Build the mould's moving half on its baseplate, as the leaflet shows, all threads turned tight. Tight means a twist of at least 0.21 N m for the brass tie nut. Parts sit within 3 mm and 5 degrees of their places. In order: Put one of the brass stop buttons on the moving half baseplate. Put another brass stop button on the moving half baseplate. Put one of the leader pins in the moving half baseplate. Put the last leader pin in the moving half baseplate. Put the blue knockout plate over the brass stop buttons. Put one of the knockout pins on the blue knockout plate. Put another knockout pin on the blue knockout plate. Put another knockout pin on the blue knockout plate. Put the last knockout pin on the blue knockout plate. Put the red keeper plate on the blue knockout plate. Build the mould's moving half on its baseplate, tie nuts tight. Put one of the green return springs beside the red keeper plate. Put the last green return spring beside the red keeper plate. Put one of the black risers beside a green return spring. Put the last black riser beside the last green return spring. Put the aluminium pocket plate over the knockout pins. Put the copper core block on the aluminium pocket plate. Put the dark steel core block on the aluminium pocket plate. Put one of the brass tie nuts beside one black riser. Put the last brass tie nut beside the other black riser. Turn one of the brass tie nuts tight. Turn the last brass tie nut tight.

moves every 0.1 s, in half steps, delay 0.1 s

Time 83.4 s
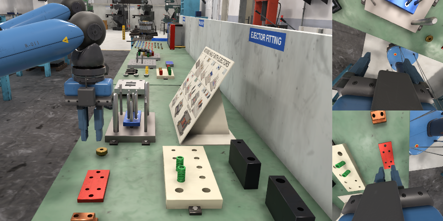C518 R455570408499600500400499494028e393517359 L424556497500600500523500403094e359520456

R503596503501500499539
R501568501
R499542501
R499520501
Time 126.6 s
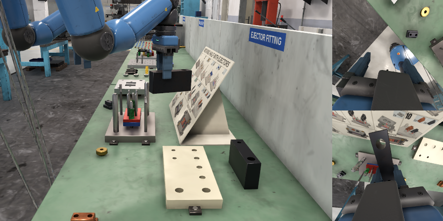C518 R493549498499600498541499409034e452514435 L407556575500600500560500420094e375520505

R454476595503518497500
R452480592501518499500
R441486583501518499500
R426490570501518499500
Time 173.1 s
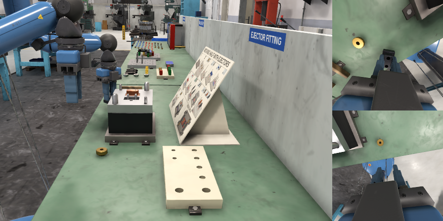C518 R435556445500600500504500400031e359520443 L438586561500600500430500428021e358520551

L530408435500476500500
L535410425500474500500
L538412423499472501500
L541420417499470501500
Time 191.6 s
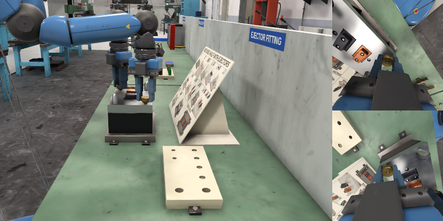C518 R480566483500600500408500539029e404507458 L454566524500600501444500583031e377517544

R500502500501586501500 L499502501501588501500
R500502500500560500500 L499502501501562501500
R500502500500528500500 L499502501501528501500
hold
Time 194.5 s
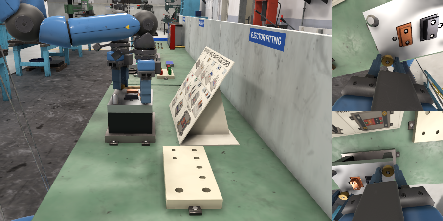C518 R480566483501600501524501403036e404508457 L454566524499600500467500406037e378517544

R500500500499392499500 L499498499500392500500
R499500499500392500500 L500500500501392501500
R499498499500390500500 L500500500501392501500
R500500500499392499500 L500498500501392499500
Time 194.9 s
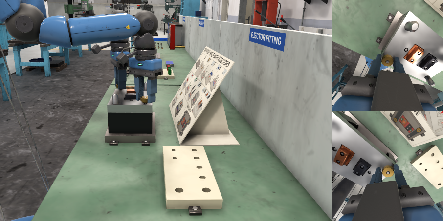C518 R480566483500600501587500451036e404507457 L454566524499600500547500412037e378517544

R500500500499392499500 L500498500501392499500
R499498501500392500500 L500500500500392500500
R500498500500392500500 L500500500500392500500
R500500500500392500500 L500500500501392499500
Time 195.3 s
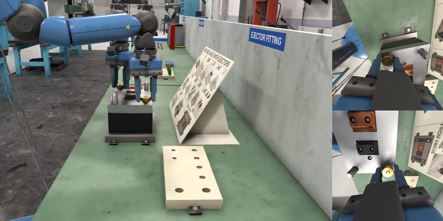C518 R480566483500600501595500531036e404507457 L454566524499600500597501474037e378517544

R499500499501394499500 L500500500501394499500
R499498499500406497500 L499498501500406500500
R500500500499422499500 L497498500500422500500
R499500501500454500500 L499500499500454500500
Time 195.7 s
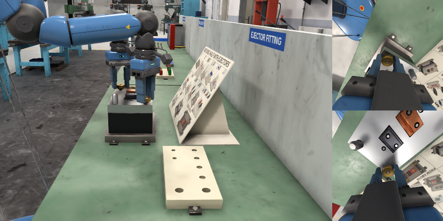C518 R480566483500600501546499589036e404507457 L454566524500600500587500549037e378517544

L500500500
hold
hold
R500500500500500500463 L500500500500500500463
hold
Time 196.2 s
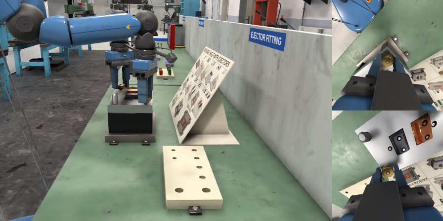C518 R480566483500600501527499596036e404507457 L454566524500600500575500566037e378517544

R500498500
hold
hold
hold
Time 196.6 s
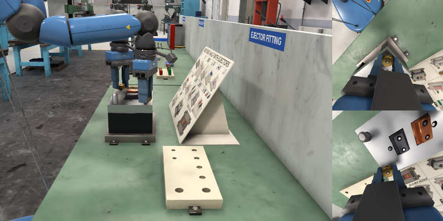C518 R480566483500600501527499596029e404507457 L454566524500600500575500566031e378517544

R500498500500506500500 L499498499500506500500
R500498500500532500500 L499500499500532500500
R500498500500562500500 L499500499499562499500
R500498500500588500500 L499500499499588499500
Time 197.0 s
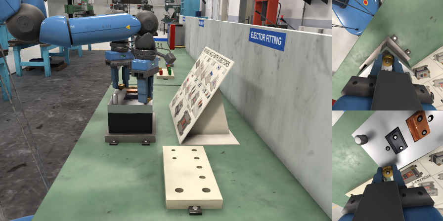C518 R480566483500600501543499590029e404507457 L454566524500600500585500552031e378517544

R500498500500602500500 L499500499500602500500
R500498500501606501500 L499500499500606500500
R500498500501608501500 L499500499500608500500
R500498500501608501500 L499500499500608500500
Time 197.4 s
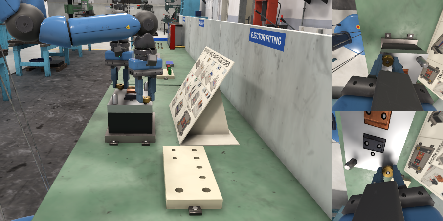C518 R480566483500600501593499536029e404508457 L454566524500600500598500479031e378517544

R499498499501608501500 L499500499499608501500
R499498499501608501500 L497500500499608501500
R499498499501608501500 L497500500499608501500
R499498499501608501500 L497500500500608500500
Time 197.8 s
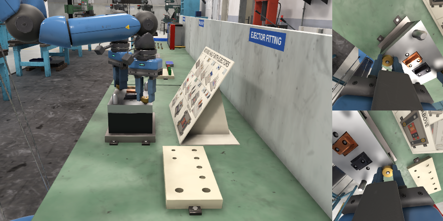C518 R480566483501600500590499456029e403508457 L454566524500600500551500414031e378517544

R499498499501608501500 L497500500500608500500
R499498499501610501500 L497500500499610501500
R497498500503608500500 L497500500499608501500
R497498500503608500500 L497500500499608501500
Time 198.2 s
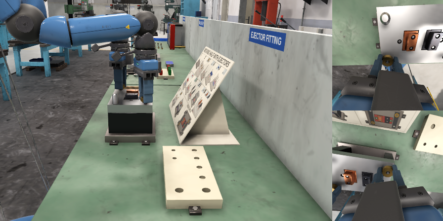C518 R480566483501600500529499404029e404508458 L454566524500600500472500404031e378517544

R497498500503608500500 L497500500499608501500
R497498500503608500500 L497500500499608501500
R497498500504608502500 L497500500500608503500
R497498500503608500500 L497500500500608503500
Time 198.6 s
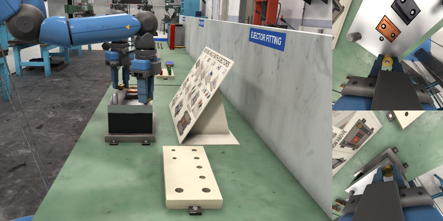C518 R480566483501600499450500413029e404507458 L454566524500600501411500455031e378517544

R497498500503610500500 L497500500500610503500
R499498501503610500500 L497500500500610503500
R499498501503608500500 L499500501500608503500
R499498501503608500500 L499500501500608503500
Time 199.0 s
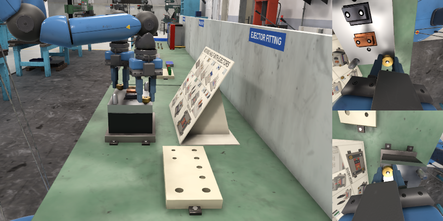C518 R480566483500600499402500478029e404507458 L454566524500600501406500535031e377517544

R499498501503608500500 L499500501501608501500
R499498501501608499500 L500500500501608501500
R499498501501606499500 L500500500501606501500
R499498501501594499500 L500500500500594500500
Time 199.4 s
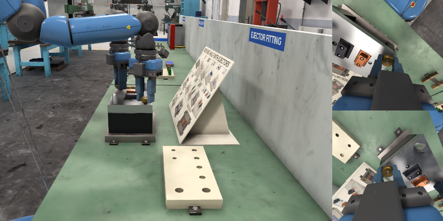C518 R480566483500600500417500556029e404507458 L454566524500600500461500592031e377517544

R500498500501578499500 L500500500500578500500
R500498500501546499500 L500500500500546500500
hold
L499500501500502500500
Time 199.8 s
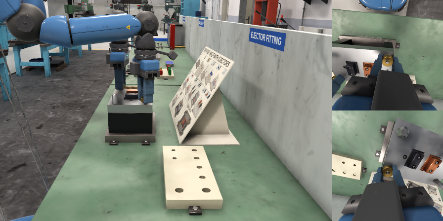C518 R480566483500600500451500587029e404507458 L454566524500600500507500600031e377517544

hold
R500498500501500499510 L500500500500500500510
R500498500501500499508 L500500500500500500506
hold
hold
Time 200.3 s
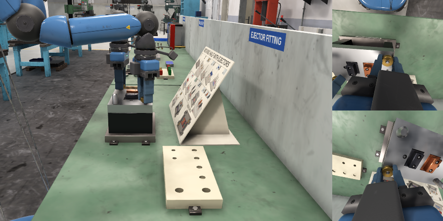C518 R480566483500600500451500587037e404507458 L454566524500600500507500600031e377517544

hold
hold
R500500500500494500500 L499498499500494500500
R499500501500468500500 L497498500500468500500
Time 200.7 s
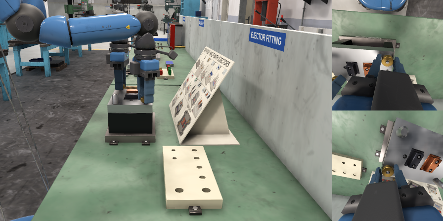C518 R480566483500600501451499587037e404507457 L454566524500600500507500600037e378517544

R499500501500438500500 L499498501500438500500
R500500500499414499500 L500500500500414500500
R500500500499400499500 L500500500500398500500
R500500500500392500500 L500500500500392500500
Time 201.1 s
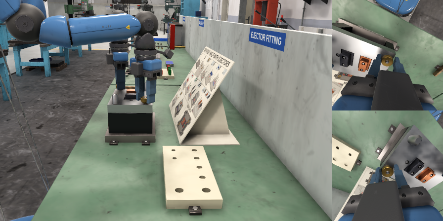C518 R480566483500600500420500560037e404507458 L454566524500600500466500594037e377517544

R500498500500392500500 L500498500501392501500
R500498500499392499500 L500498500501392501500
R500500500499392499500 L500500500501392499500
R500500500500392500500 L500500500501392499500
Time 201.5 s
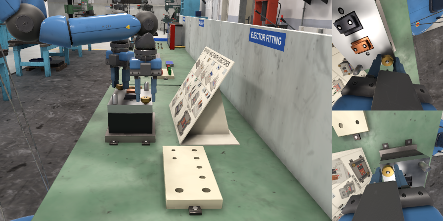C518 R480566483501600500402501483037e404507458 L454566524499600501408499539037e378517544

R499500499500392500500 L499500499500392500500
R499500499500392500500 L499498499500392500500
R500500500500392500500 L500500500500392500500
R500498500499392499500 L500500500500392500500
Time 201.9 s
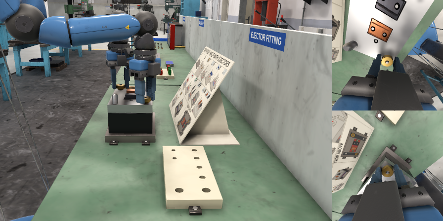C518 R480566483501600500446501416037e404508457 L454566524499600500409499459037e378517544

R499498501499392499500 L500500500500392500500
R499500501500392500500 L500498500500392500500
R500500500500392500500 L499498501500392500500
R500498500500392500500 L499500501500392500500
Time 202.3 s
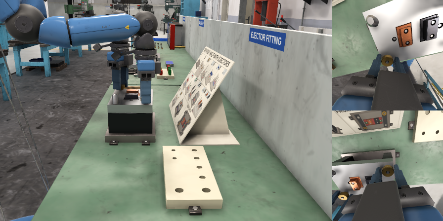C518 R480566483501600501524500403037e403508457 L454566524499600500467500405037e378517544

R500498500499392499500 L500500500500392500500
R500500500499392499500 L500500500501392501500
R500500500500392500500 L499498499501392501500
R500500500500392500500 L499498499501392499500
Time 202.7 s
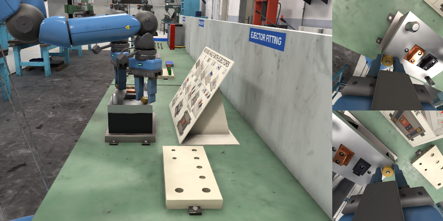C518 R480566483501600501587500452037e404508457 L454566524499600500547500412037e378517544

R499500499500392500500 L500500500501392499500
R497500500499392499500 L500500500500392500500
R500498500500392497500 L500500500500392500500
R500498500500392500500 L500500500501392499500
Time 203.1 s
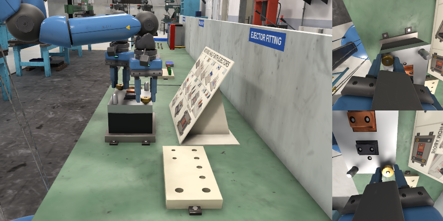C518 R480566483500600501595500531037e404507457 L454566524499600500597500474037e378517544

R500500500500394500500 L500500500501394499500
R500500500500406500500 L500498500500406500500
R500500500499422499500 L500498500500424500500
R500498500499454499500 L500500500500454500500
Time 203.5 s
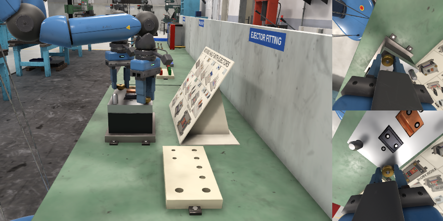C518 R480566483499600501546500589037e404507458 L454566524500600500587500549037e378517544

hold
hold
hold
R500500500501500501463 L500498500500500500463
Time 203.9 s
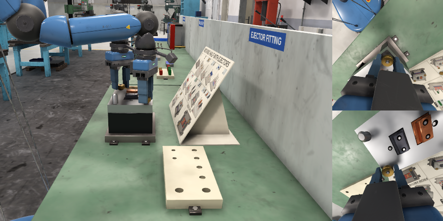C518 R480566483500600500527500596037e404507458 L454566524500600500575500566037e378517544

hold
hold
hold
hold
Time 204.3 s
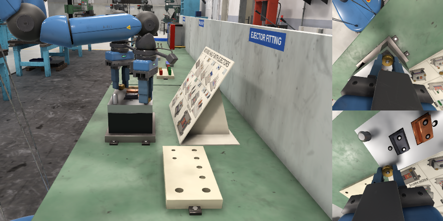C518 R480566483499600501527499596029e404507458 L454566524500600500575500566031e378517544

hold
R500498500500518500500 L499500501500518500500
R500498500500548500500 L497500500500548500500
R500498500500576500500 L497500500500576500500
R500498500500596500500 L499500499500596500500
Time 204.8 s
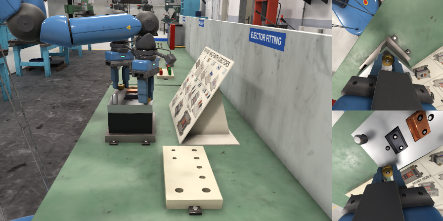C518 R480566483499600501543500590029e404507458 L454566524500600500585500552030e378517544

R500500500500604500500 L499500499500606500500
R500500500500608500500 L499500499499608501500
R500500500500608500500 L497500500499608501500
R500500500500608500500 L497500500499608501500
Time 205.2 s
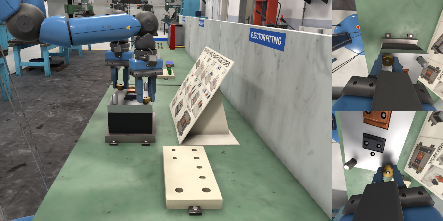C518 R480566483500600501593499536029e404507457 L454566524500600500598500479030e378517544

R500500500501608501500 L497500500499608501500
R500500500501608501500 L497500500499608501500
R500500500501608501500 L499500499499608501500
R500500500501608501500 L499500499499608501500
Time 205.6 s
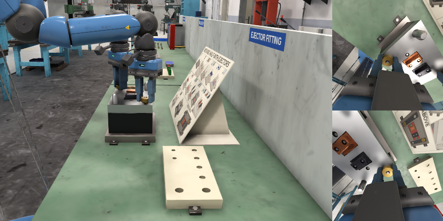C518 R480566483501600501590500456029e404508457 L454566524500600500551500414030e378517544

R500500500501610501500 L497500500499608501500
R500500500501608501500 L497500500499608501500
R500500500503608500500 L497500500500610503500
R500500500503608500500 L497500500500610503500
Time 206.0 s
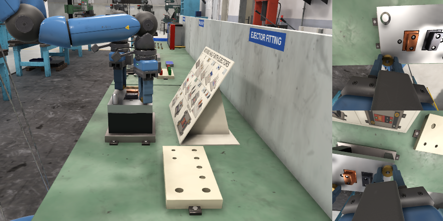C518 R480567483501600500529500404029e403508458 L454566524500600500472500404030e378517544

R500500500503610500500 L497500500499608501500
R500500500503608500500 L499500499499608501500
R500500500503608500500 L499500499500608503500
R500500500503608500500 L497500500500608503500
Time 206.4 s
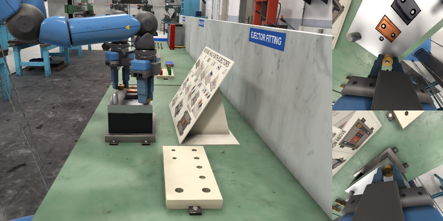C518 R480567483501600499450500413029e404507458 L454566524500600501411500455030e378517544

R500500500503608500500 L497500500500608503500
R500500500503608500500 L497500500500608503500
R500500500503608500500 L497500500500608503500
R500500500501610499500 L497500500500608503500
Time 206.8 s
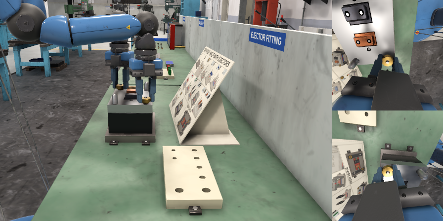C518 R480567483500600499403500477029e404507458 L454566524500600501406500535030e377517544

R500500500501610499500 L497500500501608501500
R500500500501608499500 L497500500501610501500
R500500500501600499500 L497500500501602501500
R500500500501588499500 L497500500501588501500
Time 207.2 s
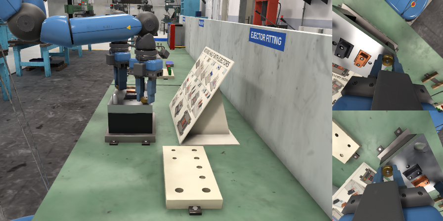C518 R480567483499600499417500556029e404507458 L454566524501600500462500592030e377517544

R500500500501562499500 L497500500501562501500
R500498500501528499500 L497500500501528501500
hold
hold
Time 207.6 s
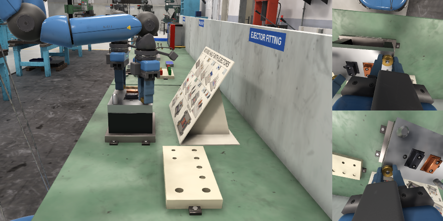C518 R480567483499600500451500587029e404507458 L454566524501600500507500600030e377517544

R500498500501500499510 L497500500501500501510
R500498500501500499508 L497500500501500501507
hold
hold
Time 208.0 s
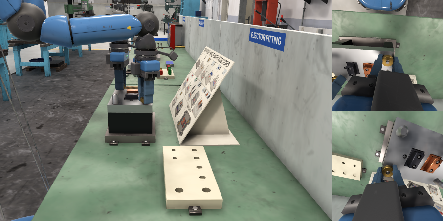C518 R480567483499600500451500587029e404507458 L454566524500600500508500600030e377517544

hold
R497500500 L500500500500498500500
R497502500500494500500 L501500501500494500500
R500500500500468500500 L501498501500468500500
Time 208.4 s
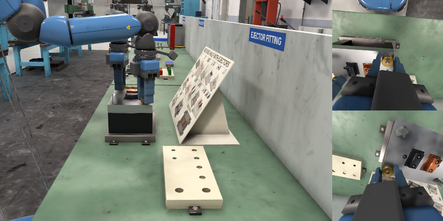C518 R480567483500600500451499587037e404507458 L454567524500600500507500600037e377517544

R500500500500438500500 L500498500500436500500
R500500500499414499500 L500500500501412499500
R500500500500398497500 L500500500501400499500
R500498500501392499500 L499498499500394500500
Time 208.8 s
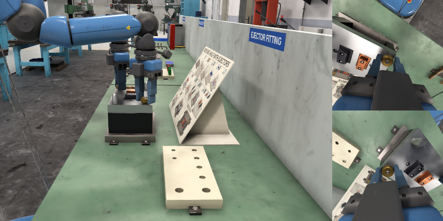C518 R480567483500600500414500552037e404507458 L454567524500600501456499590037e377517544

R499500499500392500500 L499498499500392500500
R500500500499392499500 L500500500500392500500
R499500501499392499500 L500500500500392500500
R499500501500392500500 L500500500500392500500
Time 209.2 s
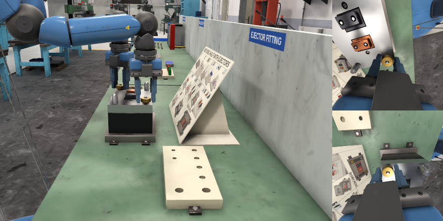C518 R480567483501600500404501472037e404507457 L454567524499600501405499530037e378517544

R500500500500392500500 L500500500500392500500
R500498500499392499500 L500500500500392500500
R500498500499392499500 L500498500501392499500
R499500499500392500500 L500498500501392501500
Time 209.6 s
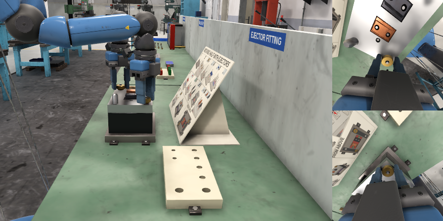C518 R480567483501600500455501411037e403508457 L454567524499600500413500451037e378517544

R500500500500392500500 L497500500500392500500
R500500500499392499500 L500500500500392500500
R500498500499392499500 L500500500500390500500
R500500500500392500500 L500498500500390500500
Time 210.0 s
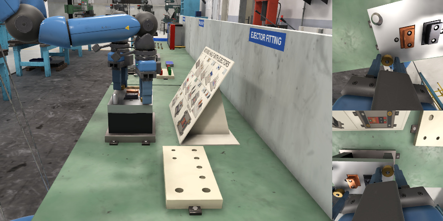C518 R480567483501600501534500406037e403508457 L454567524499600500477500403037e378517544

R500500500500392500500 L500500500500392500500
R499500499499392499500 L500500500500392500500
R499498499499392499500 L500500500501392499500
R499498501500392500500 L499498499501392499500
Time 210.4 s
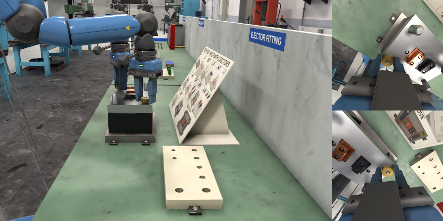C518 R480567483501600501592500461037e404508457 L454567524499600500556500417037e378517544

R499500501500392500500 L499498499500392500500
R500500500499392499500 L499500501500392500500
R500500500499392499500 L499500501500392500500
R500498500500392500500 L500500500500392500500
